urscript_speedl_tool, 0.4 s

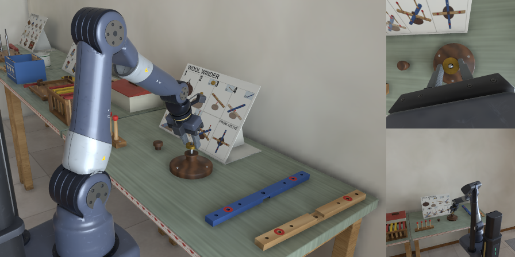R 9 526 1155, 25 90 36, 81 0 -58, 39. Base. Camera 625, 1 38 92, 100 -3 0

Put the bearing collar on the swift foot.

speedl(in_tool([-0.021, 0.000, 0.044, 0.00, 0.00, 0.00]), a=5)
rq_move(191)
set_base([0.000, 0.000, 0.000])
